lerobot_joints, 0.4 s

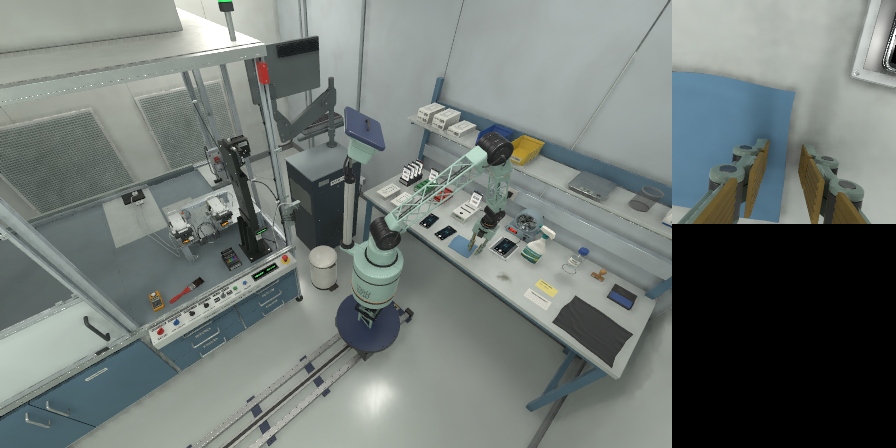R joints 40 42 119 1 19 -32, 539 -427 27, 0 0 -100, -16 -99 0, 36. Torso joints 163. Base. Camera -970 -416 1450, 57 43 -70, 60 -80 0
{"j1.pos": 40.1, "j2.pos": 41.9, "j3.pos": 118.8, "j4.pos": 0.8, "j5.pos": 19.3, "j6.pos": -31.9, "grip.pos": 20, "t1.pos": 162.9, "forward.pos": 0.0, "left.pos": 0.0, "turn_left.pos": 0.0}

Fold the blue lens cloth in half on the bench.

{"j1.pos": 39.4, "j2.pos": 41.9, "j3.pos": 119.5, "j4.pos": 0.0, "j5.pos": 18.7, "j6.pos": -30.6, "grip.pos": 7, "t1.pos": 162.8, "forward.pos": -0.2, "left.pos": 0.0, "turn_left.pos": 0.0}
